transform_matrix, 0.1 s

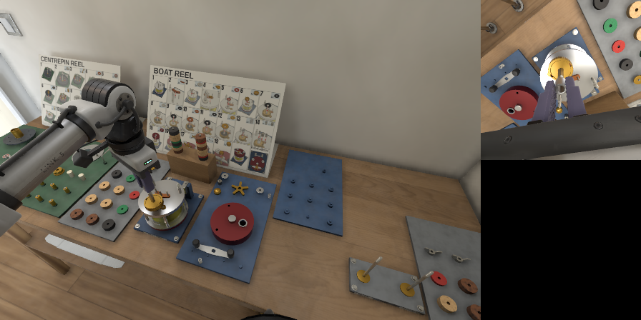R 526 355 182, 0 0 -100, 34 94 0, 15. Base. Head 18 43. Camera 249 26 602, 70 23 -68, 31 -95 0
matrix: -0.940 0.341 0.001 0.526 0.341 0.940 0.000 0.355 -0.001 0.000 -1.000 0.182; gripper: 0.015
base: 0.000 0.000 0.000
head: 0.315 0.749

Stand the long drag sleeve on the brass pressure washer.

matrix: -0.940 0.341 0.001 0.526 0.341 0.940 -0.001 0.354 -0.001 0.000 -1.000 0.177; gripper: 0.012
head: 0.313 0.750
